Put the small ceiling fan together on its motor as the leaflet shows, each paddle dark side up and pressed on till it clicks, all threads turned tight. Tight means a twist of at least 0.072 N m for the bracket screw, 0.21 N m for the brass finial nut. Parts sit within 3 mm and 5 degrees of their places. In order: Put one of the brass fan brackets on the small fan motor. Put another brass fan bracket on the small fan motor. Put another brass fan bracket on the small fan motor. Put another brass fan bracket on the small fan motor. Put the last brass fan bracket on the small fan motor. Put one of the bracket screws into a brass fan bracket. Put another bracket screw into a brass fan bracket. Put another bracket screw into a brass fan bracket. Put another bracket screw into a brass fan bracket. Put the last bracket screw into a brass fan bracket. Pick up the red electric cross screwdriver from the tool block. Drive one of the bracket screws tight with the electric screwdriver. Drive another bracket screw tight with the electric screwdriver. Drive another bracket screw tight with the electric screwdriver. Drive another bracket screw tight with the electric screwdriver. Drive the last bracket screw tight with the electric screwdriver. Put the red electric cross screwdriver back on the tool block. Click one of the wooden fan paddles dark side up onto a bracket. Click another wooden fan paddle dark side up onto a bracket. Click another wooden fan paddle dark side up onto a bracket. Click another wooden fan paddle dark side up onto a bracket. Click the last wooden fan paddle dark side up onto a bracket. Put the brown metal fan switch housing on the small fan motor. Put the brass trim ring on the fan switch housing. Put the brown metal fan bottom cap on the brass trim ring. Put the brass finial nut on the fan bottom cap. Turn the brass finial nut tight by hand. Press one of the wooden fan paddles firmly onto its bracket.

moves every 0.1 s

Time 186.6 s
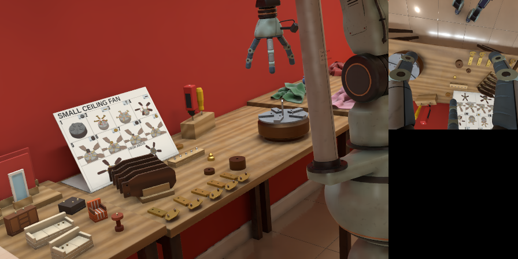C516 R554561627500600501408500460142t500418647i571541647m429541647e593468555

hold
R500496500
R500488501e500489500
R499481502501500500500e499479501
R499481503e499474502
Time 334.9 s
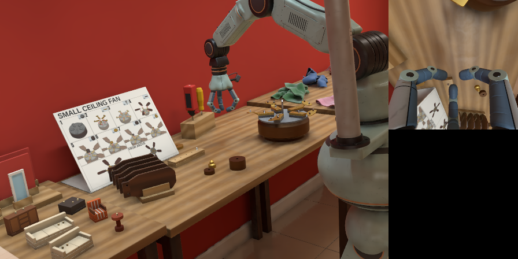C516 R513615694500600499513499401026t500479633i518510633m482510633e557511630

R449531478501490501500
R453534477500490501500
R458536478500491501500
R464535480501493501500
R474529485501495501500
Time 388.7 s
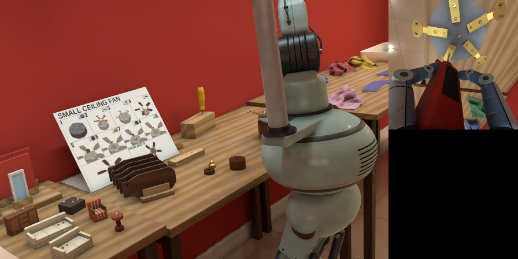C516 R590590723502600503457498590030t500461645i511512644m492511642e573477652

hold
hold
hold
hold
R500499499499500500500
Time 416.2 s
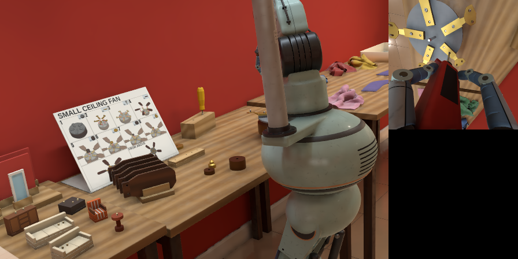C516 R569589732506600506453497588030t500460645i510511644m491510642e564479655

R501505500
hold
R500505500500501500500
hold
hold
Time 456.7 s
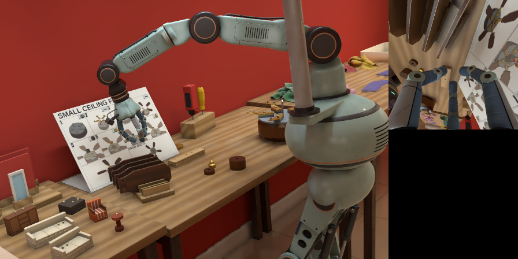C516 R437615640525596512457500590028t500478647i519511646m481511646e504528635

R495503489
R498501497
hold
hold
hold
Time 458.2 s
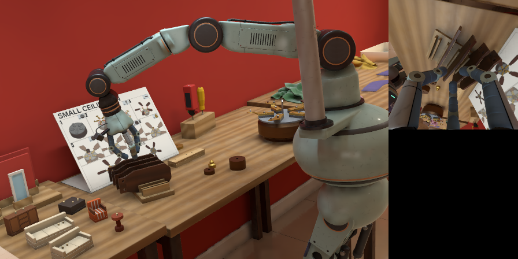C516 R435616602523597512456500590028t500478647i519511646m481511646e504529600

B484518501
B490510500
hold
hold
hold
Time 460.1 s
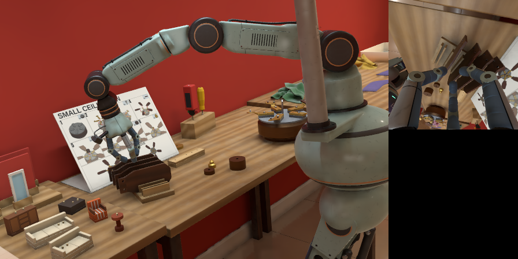C516 R436616597523597511457500590028t500478647i519511646m481511646e504529593

R501509500
R501514500499500500500
R501517500
R501519500
R500520500
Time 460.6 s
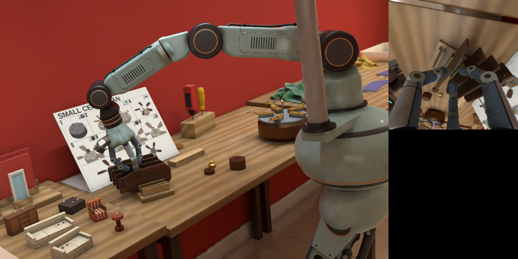C516 R436625597524597511457501590028t500478647i519511646m481511646e503533593

R500518499
R501515499
R500511499
R500507499
hold
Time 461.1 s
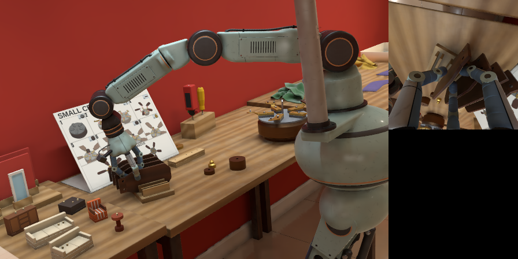C516 R436632597524597511457501590028t500478647i519511646m481511646e502538593

R500501500
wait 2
Rt500505500i496498500m504498500
hold
Rt500506500i496497500m504498500
Rt500505500i496497500m504498500
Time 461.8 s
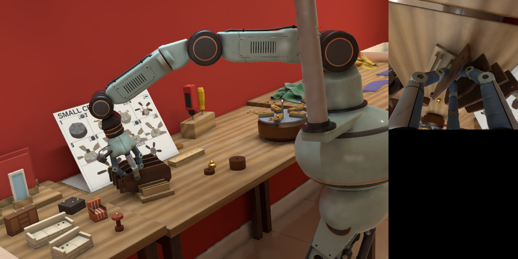C516 R436632597523597511457501590020t500483647i516509646m484509646e502538593

Rt500505500i496497500m504498500
Rt500505500i496498500m504497500
Rt500505500i496498500m504497500
Rt500501500i495497500m504497500
Ri495497500m500500499
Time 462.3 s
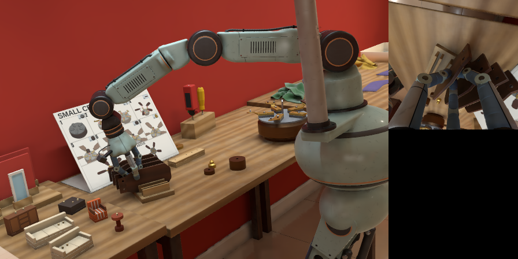C516 R436632597523597511457501590010t500488648i511507647m489507647e502538593

Rt500500499i495496499m499500499
Ri494496499
Rt500510495i490493493m510494495
Rt500525485i474483477m528484480
Rt500536474i464477458m538478462
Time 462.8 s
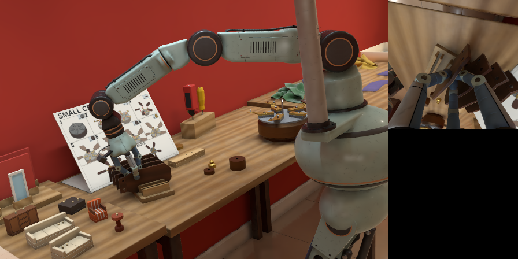C516 R436632597523597511457501590002t500488647i504505646m493505645e502538593

Rt500537470i463476454m538477457
hold
hold
R500494500
R500487500
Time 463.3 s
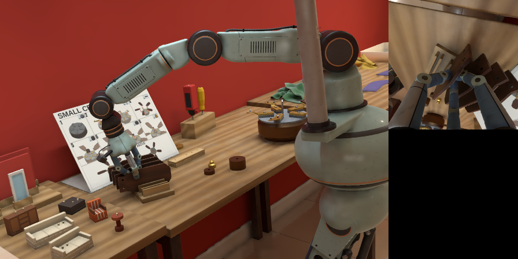C516 R436631597523597511457501590000t500490646i503505645m494505644e502537593

R500478500
R500472500
R501467503
R502463507501499499500t500535472
R503461515502498498500
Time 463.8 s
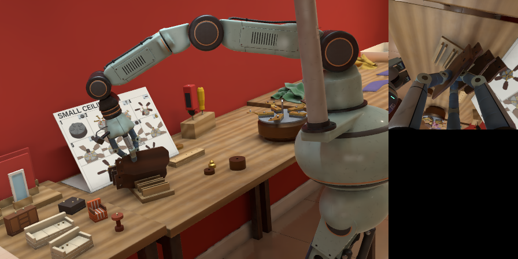C516 R437615598523597511456500590000t500490646i503505645m494505644e504526594

R504459523502496497500
R507458532502495496500
R510458539503494495500
R512461545504493494500
R513465547504492494500
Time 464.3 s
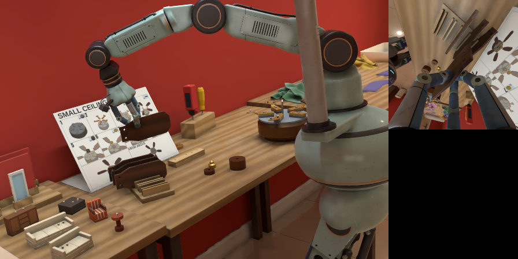C516 R441593617529594519447499585000t500490646i503505645m494505644e508516601

R515468548503492493500
R517470549503492492500
R518472550503491491500
R520474551503491491500
R523476551503491491500
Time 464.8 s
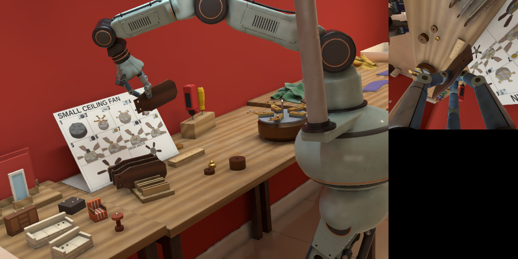C516 R450576644538588528434504575000t500490646i503505645m494505644e512510611

R524479550502492490500
R526480550501492489500
R528483550501491489500
R530486550501491488500
R532488550500491488500
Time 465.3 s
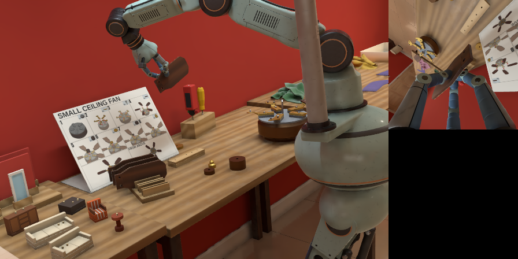C516 R466565672549579537425516564000t500490646i503505645m494505644e517506622

R534492549499491487500
R536494549499491486500
R537497547498492486500
R538500545498492486500
R540504544497492486500
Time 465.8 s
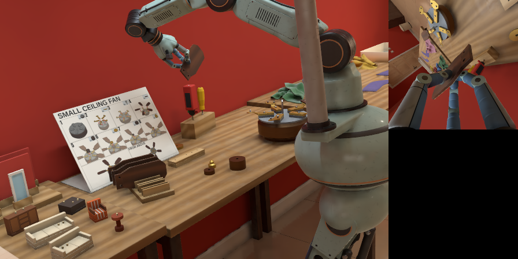C516 R486562699561567543423538551000t500490646i503505645m494505644e523503633

R541508543496493485500
R542511541495493485500
R543515540494493485500
R545518538494493484500
R544521535494494484500
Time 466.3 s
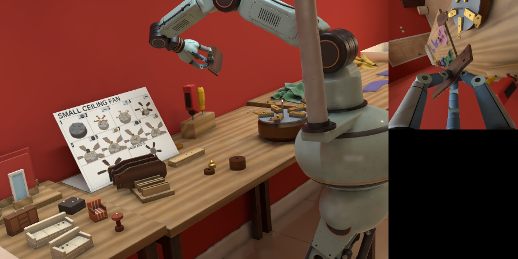C516 R510568722572552545432564536000t500490646i503505645m494505644e529505644

R544524533493494485500
R544527531492495485500
R543530529492495485500
R544534527491495485500
R543536525491496486500
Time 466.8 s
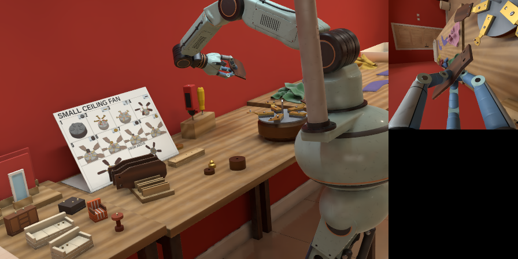C516 R534583739581537546451585519000t500490646i503505645m494505644e534514656

R542538523491497486500
R539542520491497487500
R537544518492497488500
R533544515492497490500
R528542512493498491500
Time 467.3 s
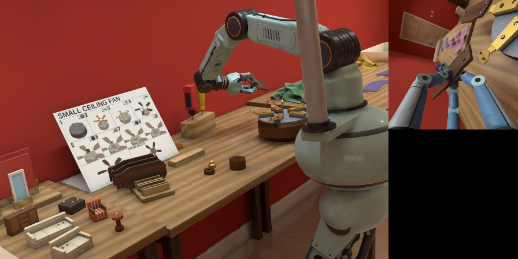C516 R555605750586524545472596501000t500490646i503505645m494505644e539532668

R521534509495498493500
R514525506497499496500
R507512502499499498500
R502504500
hold
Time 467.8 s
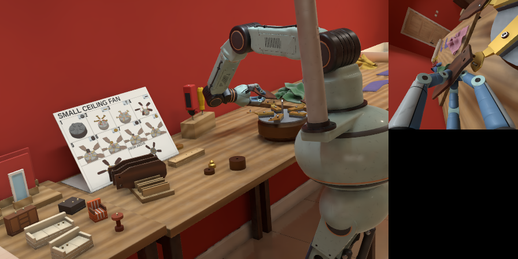C516 R562616753587520545480598496000t500490646i503505645m494505644e542543672

hold
hold
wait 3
R500502499500499501500
R500503499500498501500
R501503498500498501500
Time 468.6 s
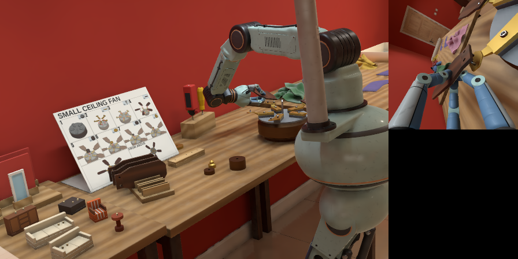C516 R562617752586521546479598496000t500490646i503505645m494505644e542542671

R501503499
R500503500501499500500
R499504500
R499505499
R499504499
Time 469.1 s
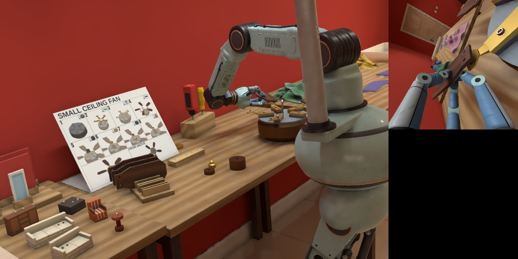C516 R562619752585521548478598496000t500490646i503505645m494505644e541543671

R499504500
R499503500
hold
hold
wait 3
R500501500
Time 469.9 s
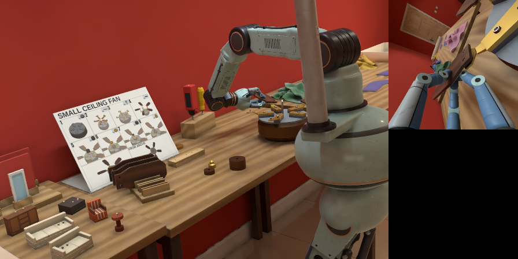C516 R562620752585521548478598496000t500490646i503505645m494505644e541544671

R499503500
R499504500
R499503500
R499503500m536477458
R499505500
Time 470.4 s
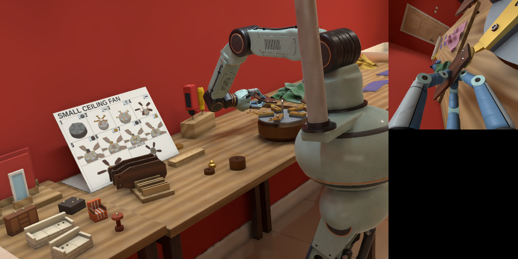C516 R561621752585521548478598496000t500490646i504505645m494505644e541546671

R499506500
R499507499t500536471
R498508499
R498508500
R498507500
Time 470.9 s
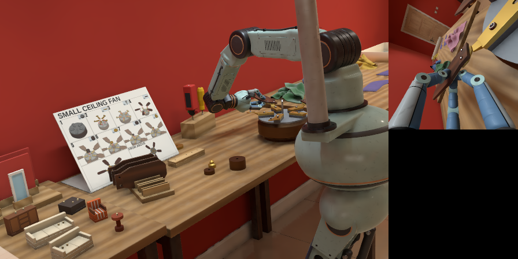C516 R561622752585520548479598497000t500488646i504503645m495503644e541547671

Rm536479459
Rt500538470
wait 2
R499504500
R500501500
R500498500
R500496500
